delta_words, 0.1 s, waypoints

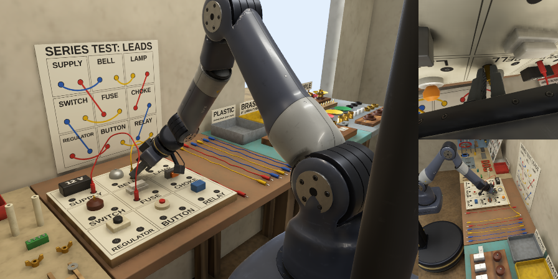R -222 423 865, -68 71 19, -27 -1 -96, 10. Base. Camera 467, 0 34 94, 100 0 0

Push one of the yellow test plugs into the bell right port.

R down 1 near 1 tipnear 1 close 10 B500501500
